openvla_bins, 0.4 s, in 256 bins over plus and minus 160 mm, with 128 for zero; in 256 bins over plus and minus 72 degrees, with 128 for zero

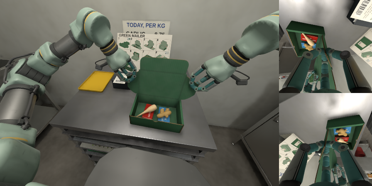R 234 -31 442, -31 46 83, -81 33 -49, 0, tips 0 -9 146, 6 2 145, -3 4 145. L -40 -69 486, 41 57 71, -51 -50 70, 0, tips 0 9 146, 6 -3 146, -4 -5 145. Base. Head 11 41. Camera 1303, 0 -75 -66

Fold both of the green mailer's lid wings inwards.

112 131 124 127 152 145 75 128 128 128 128 128 128 128 128 128 140 134 118 129 103 111 77 128 128 128 128 128 128 128 128 128 128 128 128 128 128
